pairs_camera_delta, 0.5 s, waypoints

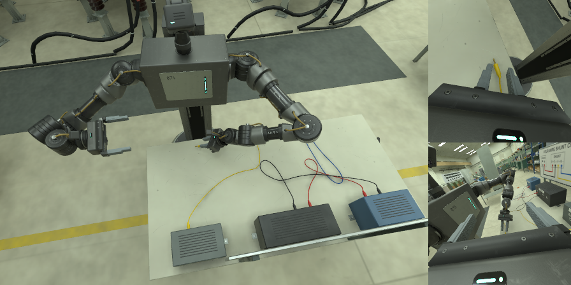R -312 -32 768, 97 -16 16, 21 92 -34, 110. L -54 2 1125, -67 13 73, 33 -83 46, 32. Base. Camera 1828, -1 -49 -87

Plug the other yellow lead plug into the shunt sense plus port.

R: position x=+0 y=+0 z=+0 | L: position x=-12 y=+11 z=+28 rotation rx=+0.0 ry=+0.0 rz=-0.1 | base forward=+0 left=+0 turn_left=+0.0
